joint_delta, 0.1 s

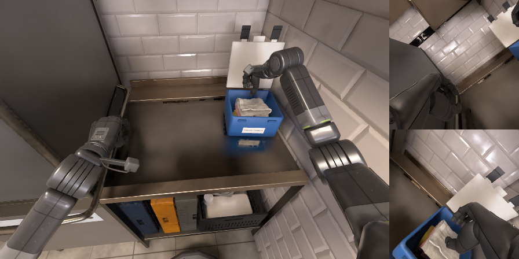R joints 58 29 -25 73 36 -74 5, 666 -296 1083, 17 -2 -99, 98 13 17, 37, tips 15 20 124, 21 73 126, 4 72 125, -12 73 122, -27 75 109. L joints 15 35 -25 137 -3 -68 41, 463 178 1077, 61 -5 -79, -79 6 -61, 18, tips 15 -30 124, 21 -64 125, 4 -63 125, -13 -64 122, -27 -66 109. Torso joints 381. Base. Head -6 46. Camera 73 -8 1475, 69 -7 -72, -10 -100 0

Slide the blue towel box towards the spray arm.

R506503495483563504400495t500501500i500499500m500499500r500499500l500499500 L500500500500500500500501t500501500i500500501m500500500r500500500l500500500 B500500500 E500500
